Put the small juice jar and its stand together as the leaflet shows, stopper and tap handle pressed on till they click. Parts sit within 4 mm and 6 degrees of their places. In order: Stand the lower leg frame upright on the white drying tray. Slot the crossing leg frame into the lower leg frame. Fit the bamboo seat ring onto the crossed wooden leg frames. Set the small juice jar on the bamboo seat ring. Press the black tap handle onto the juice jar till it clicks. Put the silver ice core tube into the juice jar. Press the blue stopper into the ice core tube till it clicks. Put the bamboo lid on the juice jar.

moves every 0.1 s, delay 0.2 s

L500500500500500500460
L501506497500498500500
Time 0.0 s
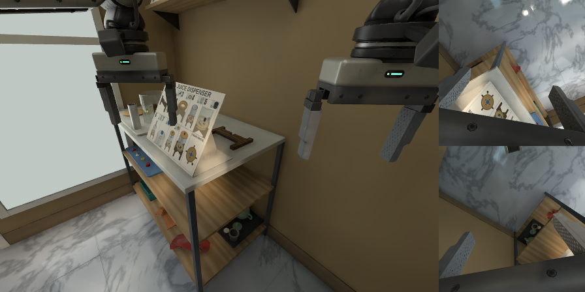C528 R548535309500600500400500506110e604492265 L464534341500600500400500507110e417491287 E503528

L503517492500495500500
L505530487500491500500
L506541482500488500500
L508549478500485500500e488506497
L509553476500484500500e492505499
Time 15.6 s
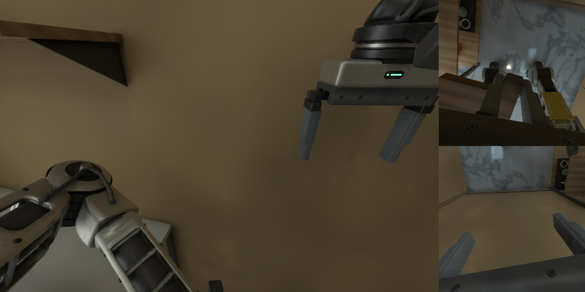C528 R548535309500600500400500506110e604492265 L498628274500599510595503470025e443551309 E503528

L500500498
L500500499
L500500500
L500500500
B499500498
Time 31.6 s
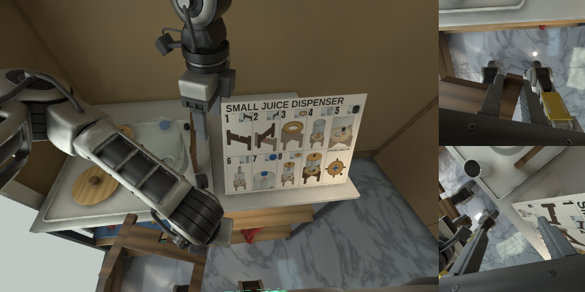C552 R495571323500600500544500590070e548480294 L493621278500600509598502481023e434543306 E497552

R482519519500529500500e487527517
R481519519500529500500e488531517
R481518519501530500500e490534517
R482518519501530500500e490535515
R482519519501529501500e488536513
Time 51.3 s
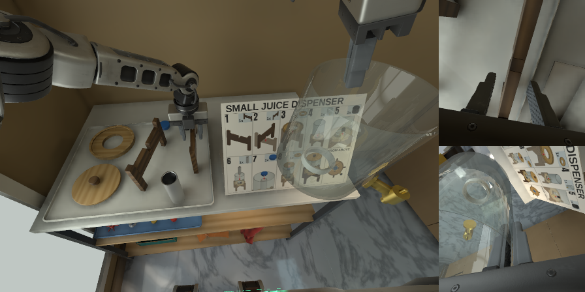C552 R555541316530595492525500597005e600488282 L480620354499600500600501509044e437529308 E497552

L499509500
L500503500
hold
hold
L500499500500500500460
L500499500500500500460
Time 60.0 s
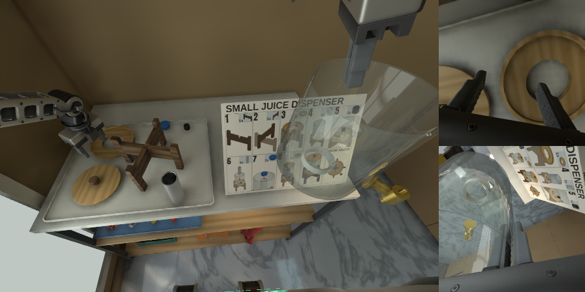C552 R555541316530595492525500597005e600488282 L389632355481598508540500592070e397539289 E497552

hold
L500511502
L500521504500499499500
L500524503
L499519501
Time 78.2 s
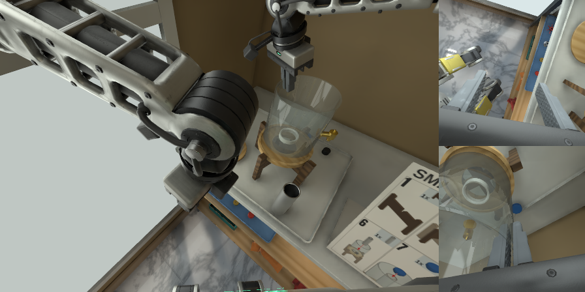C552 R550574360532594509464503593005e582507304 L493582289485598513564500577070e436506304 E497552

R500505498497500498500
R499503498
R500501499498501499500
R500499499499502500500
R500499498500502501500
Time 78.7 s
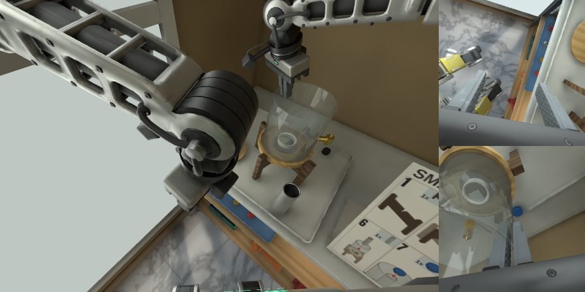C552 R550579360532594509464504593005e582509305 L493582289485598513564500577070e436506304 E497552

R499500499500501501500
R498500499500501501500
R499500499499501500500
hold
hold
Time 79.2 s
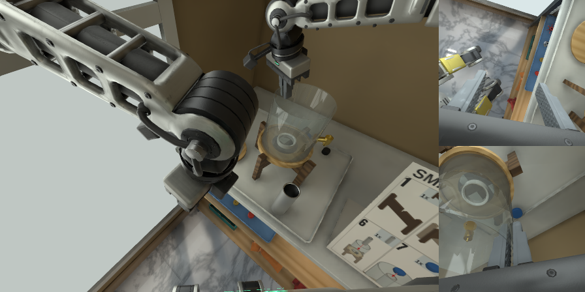C552 R550579360529595510466501594005e583509305 L493582289485598513564500577070e436506304 E497552

R499497499498499498500
R499496498497498497500
R500495498497500497500
R501496498498502498500
hold
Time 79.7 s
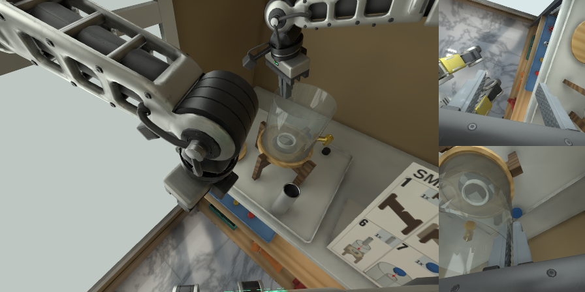C552 R550579360531595509465502594005e582509305 L493582289485598513564500577070e436506304 E497552

R500498499
R500499500499501500500
R500500500500502501500
R500500499
hold
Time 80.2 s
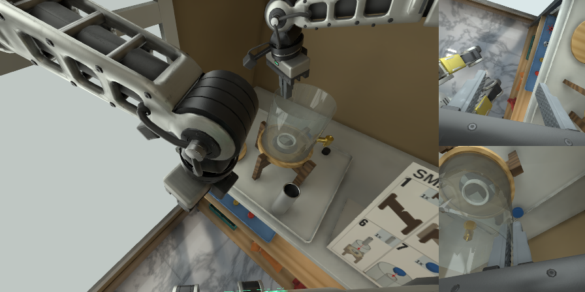C552 R551579360530595509467501594005e583509305 L493582289485598513564500577070e436506304 E497552

R499500499499501499500
hold
R500502499501501500540 L500500500500500500460
R500502499501501500540 L500500500500500500460
R500501500500500499540 L500500500500500500460
R500499500500500499525 L500500500500500500470
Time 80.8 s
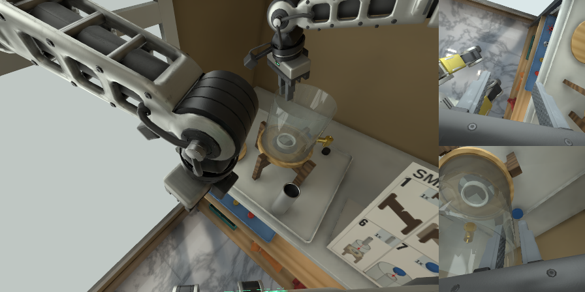C552 R551579360529595510468499595045e584509305 L493582289485598513564500577030e436506304 E497552

R500497500
R501488500
R500477499
R501465499500503500500
R503458498499508500500
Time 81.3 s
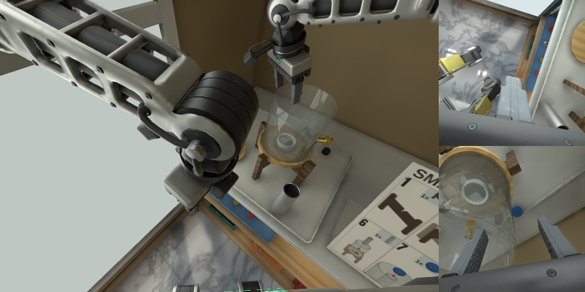C552 R551574360530595510468499595070e584507304 L493582289485598513564500577000e436506304 E497552

R507463498499517501500e495483495
R511475496499525501500 L501499502500501500500
R513489496499530500500 L507494510500505500500
R513499496499531500500 L515489520501510500500
R513507496499530500500 L524483532502516501500
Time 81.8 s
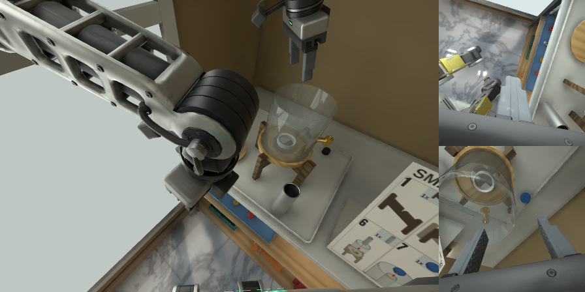C552 R555559358530595499502500600070e582501302 L494581291485598514566500575000e436506304 E497552

R513511496499530500500 L530478541503521501500
R513515496500530500500 L534474546503524501500
R513517497500530501500 L536474549503526501500
R513518497499530501500 L537473550503526501500
R512518497499530501500 L537473549503526501500
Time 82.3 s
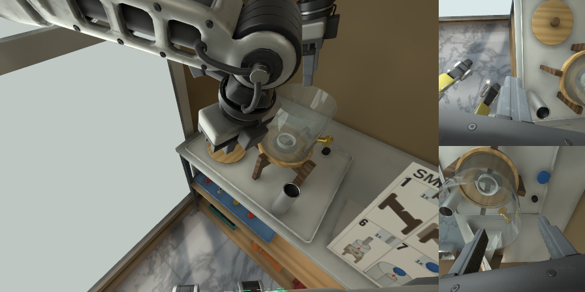C552 R561565356524595482555502583070e584506303 L510569312491597522589498545000e444504304 E497552

R511518497499530500500 L538474549503527501500
R511518497500530500500 L538478549503527501500
R511519497500529500500e508507499 L537488548503527501500
R512519498499529500500 L533500543503526501500
R511518498499530501500 L522513529503519500500
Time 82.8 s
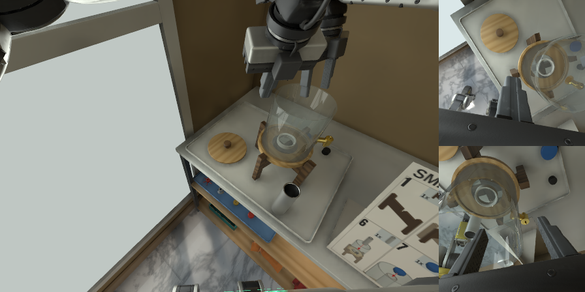C552 R567575354510595471591503541070e588511303 L530558338501596528600500498000e460506303 E497552

R511518498499530501500 L512521515502511500500
R511517498500530500500 L505516506
R511517499500528500500
R509515500499518500500 L500502501
hold
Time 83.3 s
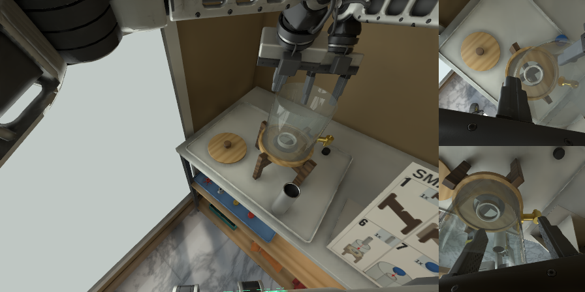C552 R573583353492595470599505488071e594517302 L537564346506595530598500479000e466512304 E497551

hold
R501502500
R502503500500502499500
R506509500499512499500
R511516500499523500500
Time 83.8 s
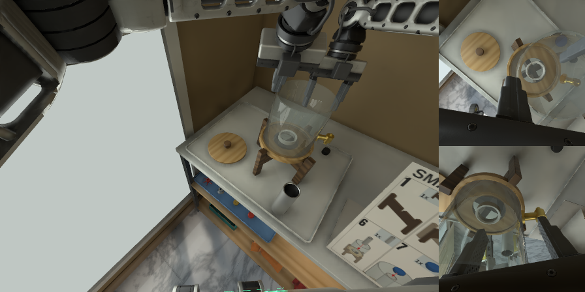C552 R574585353489595470598505481071e595518301 L537564346506595530598500479000e466512304 E497552

R514521500498530500500
R514523499498531500500
R513521500499530500500
R514524498498530500500
R514529496496530500500
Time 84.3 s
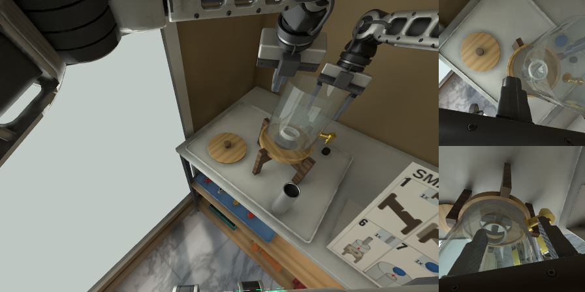C552 R579592354475595480577507437070e603521297 L537564346506595530598500479000e466512304 E497552

R517534496495531499500
R521540497494531496500
R524547497493531494500
R525553497493532491500
R501504504499496499500 L503504505
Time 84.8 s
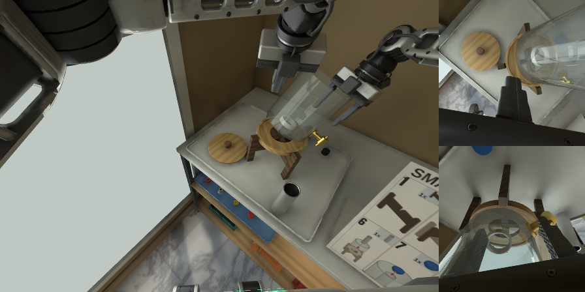C551 R583594356456590497533513406070e612525290 L537564346506595531598500479000e467512305 E497552

hold
hold
hold
hold
hold
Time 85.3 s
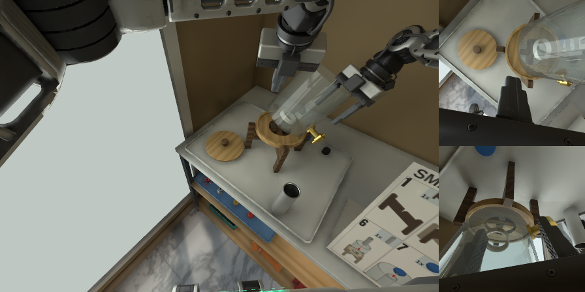C552 R583593356454589497535515407070e611525289 L537564346506595530598500479000e466512304 E497552

hold
hold
R499504497499499498500
hold
R499503498498499497500
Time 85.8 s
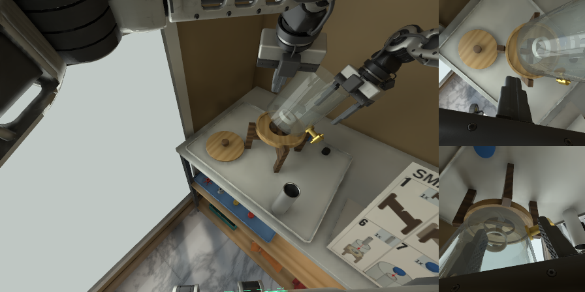C552 R583593356457590497535514407070e611524289 L537564346506595530598500479000e466512304 E497552

R498502498498499496500
R497501498499498494500
R496501498499498494500
R496501498499499493500
R495500498499499492500
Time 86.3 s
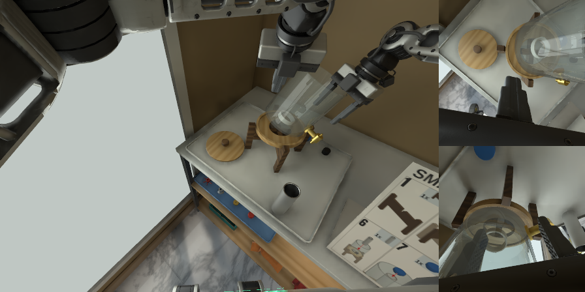C552 R582593356463593497536511407071e611522289 L537564346506595530598500479000e466512304 E497552

R495500498499499492500
R495500498499499492500
R495501498499498492500
R494501498499498492500
R494501498499499492500e494496505
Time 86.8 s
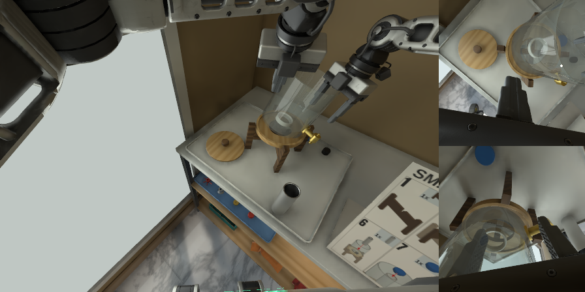C552 R579592356477597497537506407071e608518291 L537564346506595530598500479000e466512304 E497552

R495501499500499492500e495497504
R496502499499499493500
R496502499499499494500
R496502499499500494500
R497502499499500494500e495500504
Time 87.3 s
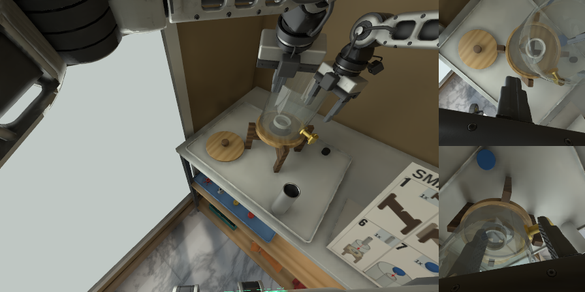C552 R576591356490599497538501408070e606516293 L537564346506595530598500479000e466512304 E497552

R497502498499499495500
R498503499499499496500e497503503
R498503499499500496500
R499502499499500497500
R499503499498499497500
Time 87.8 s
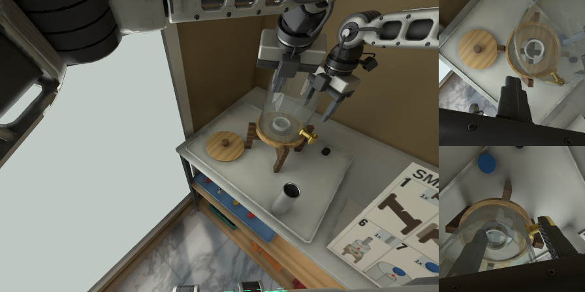C552 R574591356499600498538499407070e604516295 L537564346506595530598500479000e466512304 E497552

R497503498498499497500
hold
hold
hold
R498491499 L496505493502500500500
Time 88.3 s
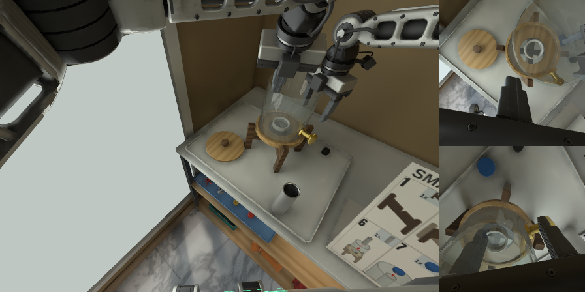C552 R573591356501600498537498407070e602515295 L536564346506595530598500479000e466512304 E497552

R498478499 L491512483505500499500
R498466500 L485518472508500498500
R499461500 L481523464509500498500
R500458500500498500500 L479527459510500498500
R499459501499495500500 L478529456510500498500
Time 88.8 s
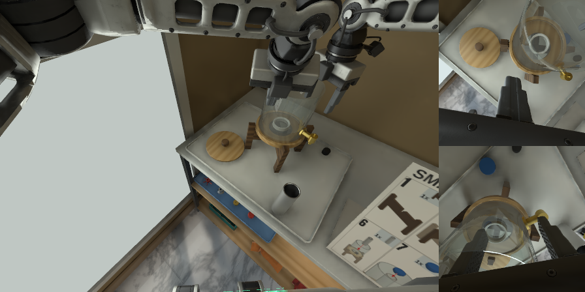C552 R573579356502600496538496408070e602510294 L531571335508591540598500479000e455510305 E497552

R497466500496486499500 L477529454509500498500
R494475500494477499500 L477530454508500498500
R493484500493473500500 L477530454506500499500
R494489499493472499500 L477529454503500499500
R494491499493471499500 L479527458
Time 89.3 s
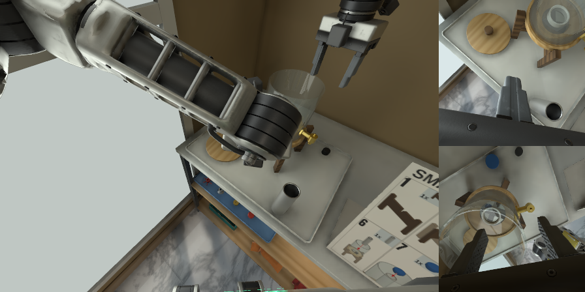C552 R571563356504599490563490423070e598505295 L518587312512583555598500479000e451512306 E497552

R492493500493471499500 L482524464501499500500e513514502
R491495501492471499500 L487518474
R491496501492471500500 L492511483
R489497501493471500500 L496505492
R488499500493471499500 L499502497
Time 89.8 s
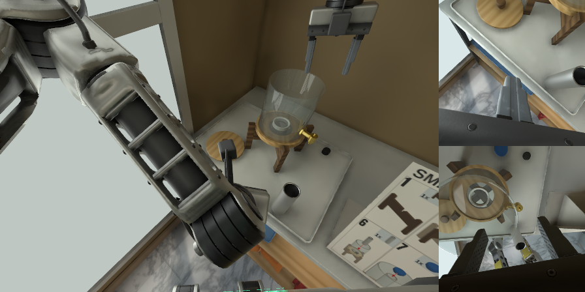C552 R566559356513597481593481468070e589505301 L510597295512582557598500480000e456519307 E497552

R489500501493472499500
R489500502493472500500e483498507
R488500502493471500500
R488499501493471499500 L500500500
R488500501493471499500
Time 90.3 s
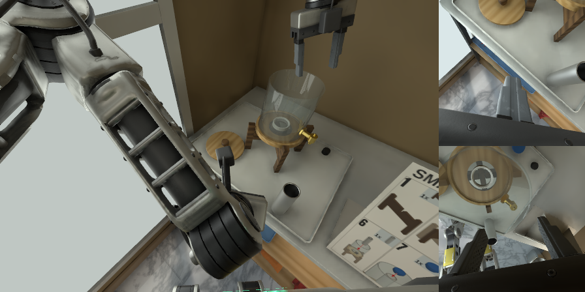C552 R560559356525594478595480522070e580505305 L509598295512582556598500480000e456519307 E497551

R489500502493472499500
R488500502493472500500
R488500503492471500500
R488500503492471499500
R488500503493471499500
